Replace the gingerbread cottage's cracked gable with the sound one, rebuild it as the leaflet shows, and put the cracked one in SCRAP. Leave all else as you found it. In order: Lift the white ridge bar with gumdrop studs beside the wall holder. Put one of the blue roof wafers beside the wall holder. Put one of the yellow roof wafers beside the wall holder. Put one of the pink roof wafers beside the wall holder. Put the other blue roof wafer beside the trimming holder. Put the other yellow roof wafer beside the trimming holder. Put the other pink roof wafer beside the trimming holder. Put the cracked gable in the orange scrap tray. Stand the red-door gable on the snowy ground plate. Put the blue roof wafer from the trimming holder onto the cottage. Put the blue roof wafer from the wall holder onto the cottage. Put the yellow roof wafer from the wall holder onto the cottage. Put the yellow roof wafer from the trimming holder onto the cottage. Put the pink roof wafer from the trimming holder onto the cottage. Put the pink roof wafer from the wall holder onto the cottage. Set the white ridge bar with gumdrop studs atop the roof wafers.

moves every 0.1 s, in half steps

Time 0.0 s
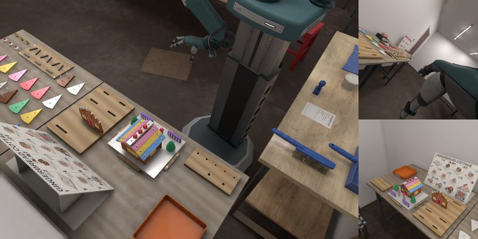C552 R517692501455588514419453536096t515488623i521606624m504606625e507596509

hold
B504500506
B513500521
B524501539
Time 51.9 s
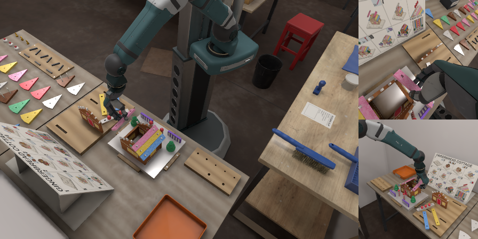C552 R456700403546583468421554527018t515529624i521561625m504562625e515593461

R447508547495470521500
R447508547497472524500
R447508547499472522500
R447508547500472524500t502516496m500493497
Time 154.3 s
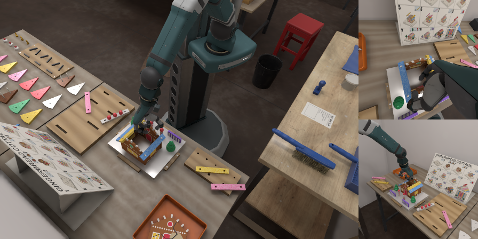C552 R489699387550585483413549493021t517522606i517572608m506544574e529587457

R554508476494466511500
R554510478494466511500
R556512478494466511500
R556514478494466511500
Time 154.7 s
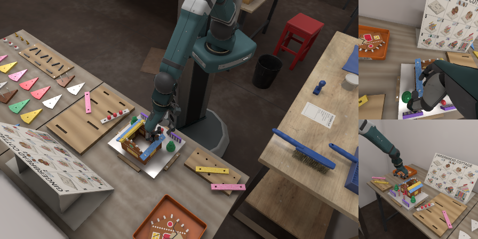C552 R501702382545589493415540466021t517522606i517572608m506544574e534586456

R556518478494466511500
R554520478494466511500
R556520478494466511500
R556522478494466511500
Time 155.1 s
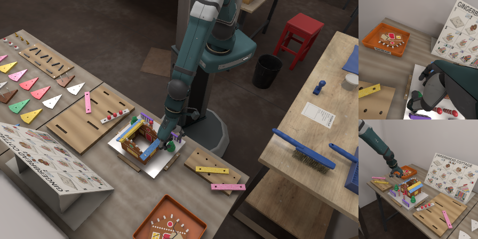C552 R512706377538592501424532443021t517522606i517572608m506544574e538586453

R556524478494466513500
R556524478494466513500
R556524478494466513500
R556524480492466513500
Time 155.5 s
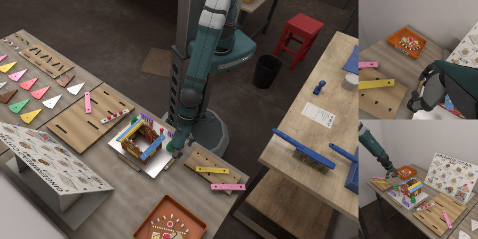C552 R522710374530595505436523426021t517522606i517572608m506544574e542588449

R557526480492466513500
R557526480492468513500
R557526480492468513500
R557524480492466513500
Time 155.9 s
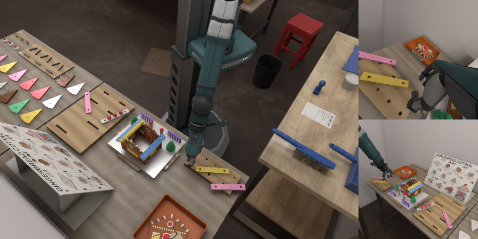C552 R533716369518598506455514412021t517522606i517572608m506544574e546591444

R557524480492466515500
R557526480492468515500
R555526482492470513500
R549522485492472511500
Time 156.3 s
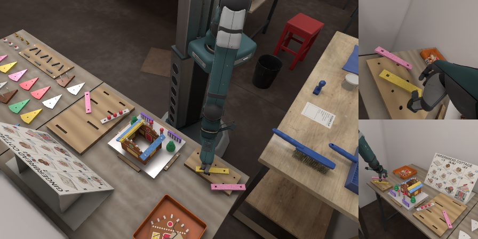C552 R545722365505600503480504402021t517522606i517572608m506544574e551595439

R538516487495480509500
R525510492495486505500
R515504496
hold
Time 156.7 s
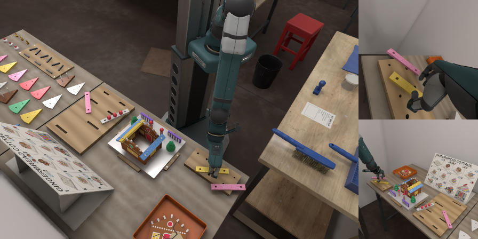C552 R550725363500600500490500400021t517522606i517572608m506544574e554597437

R502500500500500500500
hold
R500502500
R498514500
R498528500
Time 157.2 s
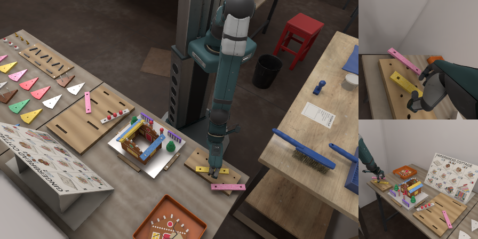C552 R550727363500600500491500400021t517522606i517572608m506544574e554598437

R498532500
R500530502
R500524502
R500518502
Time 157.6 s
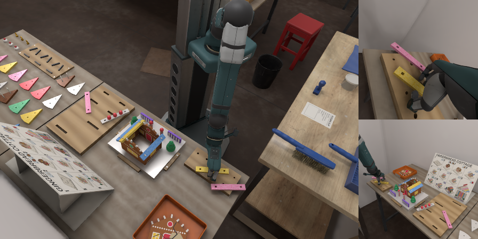C552 R550732363500600500490500400021t517522606i517572608m506544574e553602433

hold
hold
R500502500t500504500i500495500
hold
R500502500502500500500t500504500
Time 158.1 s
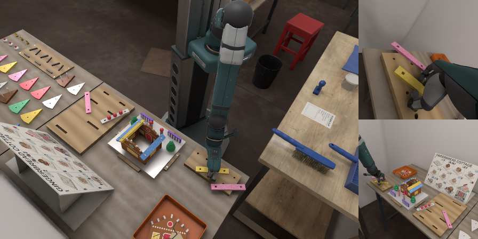C552 R550733363500600500490500400018t517524606i517569607m506544574e553603433

Rt500503500i499502500
hold
Rt500502500
Rt501503500i500502501
hold
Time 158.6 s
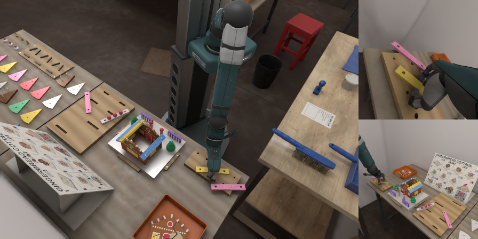C552 R550733363500600500491500400013t517528606i517569607m506544574e553603433

Rt501503500
hold
R500502500t500502500
hold
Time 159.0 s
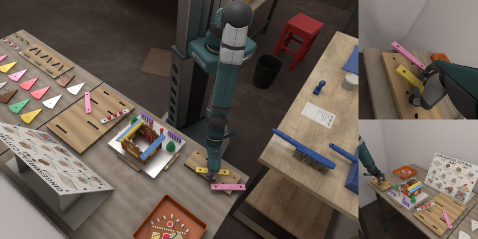C552 R550733363500600500490500400010t518531606i517569607m506544574e553603433

Rt500498499i500499500
Rt500500499i500497500m500500498
Rt500503498i501494498m500500497
Ri501495499m500500497
Rt500504499i500496499m500500497
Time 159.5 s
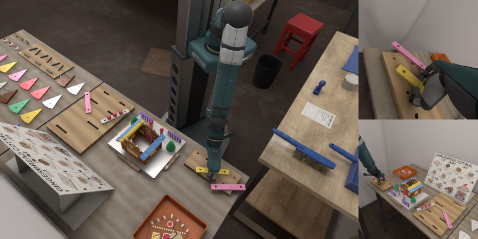C552 R550733363500600500490500400008t518531605i518566606m507544571e553603433

Rm500500497
Rm500500497
Ri500496499m500500497
Rt501504499i501496499m500500497
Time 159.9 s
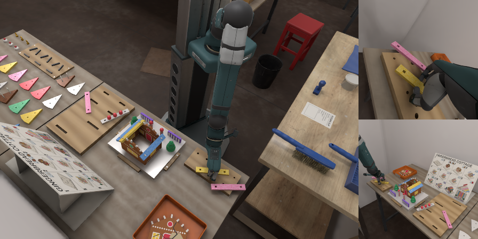C552 R550733363500600500491500400008t518532605i518566607m507544568e553603433

Rm500500497
hold
R500500500i500495499m500501497
R500492500
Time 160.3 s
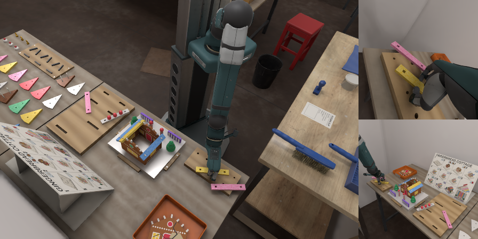C552 R550733363500600501490501400008t518532606i517566607m507545564e553603433

R498482500
R494466501502498502500
R488456502505496505500t500505498i501495498
R471458506511488510500
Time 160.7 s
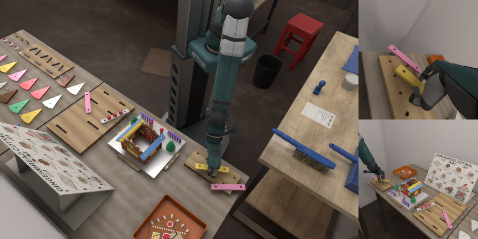C552 R548726363497600503493503400008t518532606i517565607m507545563e553598436

R452466509516482516500
R442472512519478519500
R440476511522476517500
R440478511524476516500
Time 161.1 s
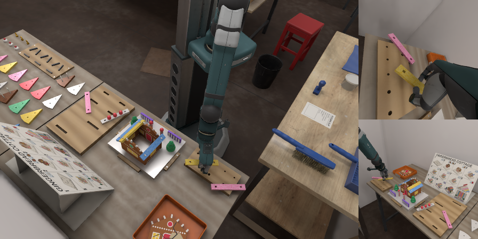C552 R536720366483597516508517402008t518532606i518565607m507545563e549595440

R438478511522474515500
R435476513522474513500
R437476513523474511500
R437478513523474509500
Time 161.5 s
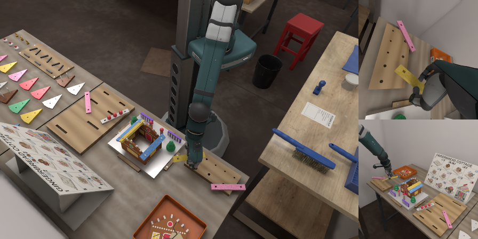C552 R524715369472593525522532408008t518532606i518565607m507545563e544594441

R435478513521472507500
R433478514521472507500
R433478514521472505500
R435478515522470503500
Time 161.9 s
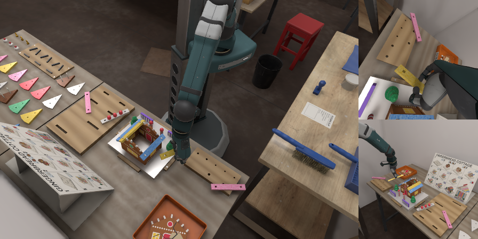C552 R509710373460586533541549423008t518532606i518565607m507545563e539596441

R435476515520470501500
R433476514520470499500
R433478516521470497500
R437484517519472497500
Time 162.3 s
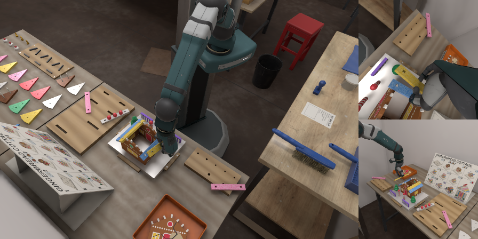C552 R494705376453581536557558442008t518532606i518565607m507545563e533599441

R443494518515478496500
R457510516508486497500
R474522512
R489516506
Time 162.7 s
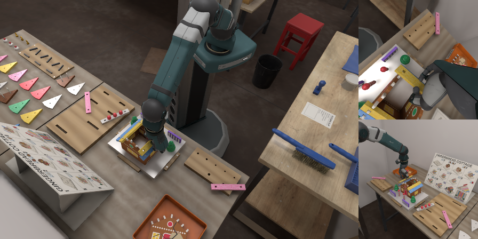C552 R486707379452580536563560450008t518532606i518565607m507545563e528603440

hold
hold
hold
hold
R495500503502498498500
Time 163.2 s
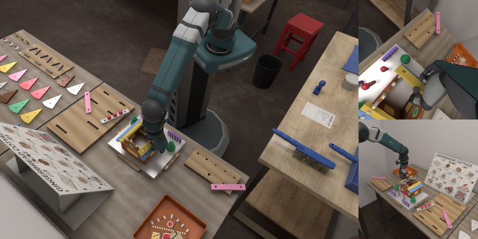C552 R486707379452580536563560450008t518532606i518565607m507545563e527604440

R489502504504498499500
R492504503502498498500
R495504503
R497504504
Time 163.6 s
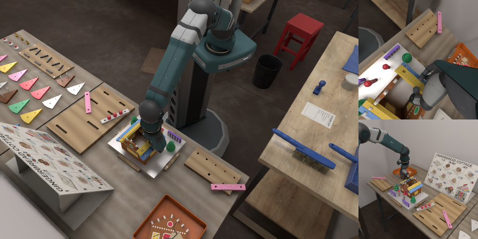C552 R485708380452580536564560452008t518532606i518565607m507545563e526605439

R497504504
R498506502
R498506502
hold
